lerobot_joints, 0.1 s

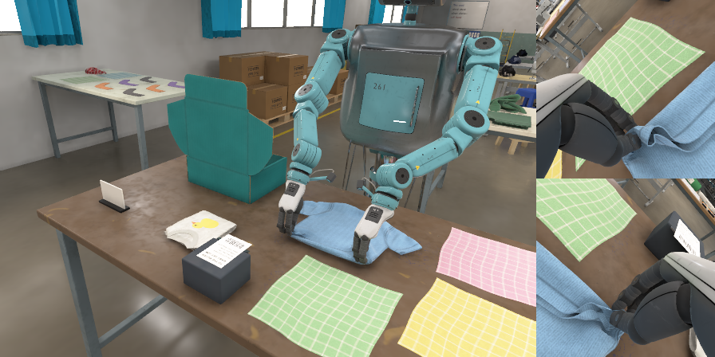R joints 60 1 -70 32 29 -41 45, 636 -83 830, 0 0 -100, 100 4 0, 0, tips 18 45 122, 21 59 126, 4 54 123. L joints 57 9 -66 42 29 -43 42, 635 133 831, 0 0 -100, -100 3 0, 0, tips 16 -44 122, 21 -57 126, 4 -54 124. Torso joints 392. Base. Camera 1418 345 1395, -76 -50 -42, -56 83 3
{"right_j1.pos": 59.7, "right_j2.pos": 0.7, "right_j3.pos": -70.0, "right_j4.pos": 32.5, "right_j5.pos": 28.6, "right_j6.pos": -40.9, "right_j7.pos": 45.2, "right_grip.pos": 0, "right_thumb_x.pos": 18.1, "right_thumb_y.pos": 45.3, "right_thumb_z.pos": 121.6, "right_index_x.pos": 21.3, "right_index_y.pos": 58.8, "right_index_z.pos": 125.5, "right_middle_x.pos": 4.5, "right_middle_y.pos": 53.5, "right_middle_z.pos": 123.1, "left_j1.pos": 57.2, "left_j2.pos": 9.4, "left_j3.pos": -66.3, "left_j4.pos": 42.2, "left_j5.pos": 28.6, "left_j6.pos": -43.1, "left_j7.pos": 42.3, "left_grip.pos": 0, "left_thumb_x.pos": 16.3, "left_thumb_y.pos": -43.8, "left_thumb_z.pos": 122.3, "left_index_x.pos": 21.3, "left_index_y.pos": -56.7, "left_index_z.pos": 125.7, "left_middle_x.pos": 4.0, "left_middle_y.pos": -53.8, "left_middle_z.pos": 123.7, "t1.pos": 392.1, "forward.pos": 0.0, "left.pos": 0.0, "turn_left.pos": 0.0}

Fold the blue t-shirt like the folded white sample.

{"right_j1.pos": 59.7, "right_j2.pos": 0.9, "right_j3.pos": -70.0, "right_j4.pos": 33.1, "right_j5.pos": 28.4, "right_j6.pos": -41.2, "right_j7.pos": 45.5, "right_grip.pos": 35, "right_thumb_x.pos": 14.9, "right_thumb_y.pos": 19.4, "right_thumb_z.pos": 124.7, "right_index_x.pos": 21.3, "right_index_y.pos": 72.8, "right_index_z.pos": 125.4, "right_middle_x.pos": 4.5, "right_middle_y.pos": 71.7, "right_middle_z.pos": 125.4, "left_j1.pos": 57.2, "left_j2.pos": 9.4, "left_j3.pos": -66.3, "left_j4.pos": 42.2, "left_j5.pos": 28.5, "left_j6.pos": -43.2, "left_j7.pos": 42.3, "left_grip.pos": 35, "left_thumb_x.pos": 15.2, "left_thumb_y.pos": -19.8, "left_thumb_z.pos": 124.4, "left_index_x.pos": 21.3, "left_index_y.pos": -73.2, "left_index_z.pos": 125.5, "left_middle_x.pos": 4.0, "left_middle_y.pos": -71.4, "left_middle_z.pos": 124.8, "t1.pos": 392.1, "forward.pos": 0.0, "left.pos": -0.2, "turn_left.pos": 0.0}
